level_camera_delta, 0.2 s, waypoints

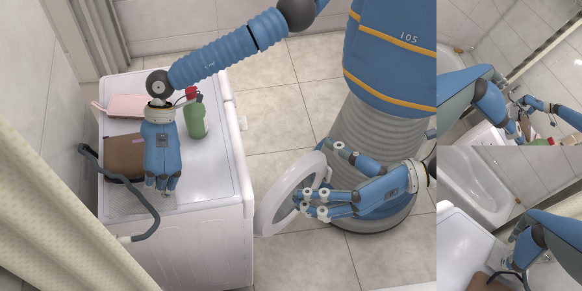R -243 1161 671, -26 97 -2, 14 1 -99, 33, tips 26 34 198, 27 116 200, 10 70 119, -19 65 106. L 193 989 589, -84 16 52, 53 -2 85, 154, tips 26 17 196, 37 -167 199, 7 -168 200, -22 -169 194. Camera 2214, -5 82 56, 100 7 0

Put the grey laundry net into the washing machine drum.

R498513499500500500499t499501500i499500500m500500500r500500500 L500500500500500500500
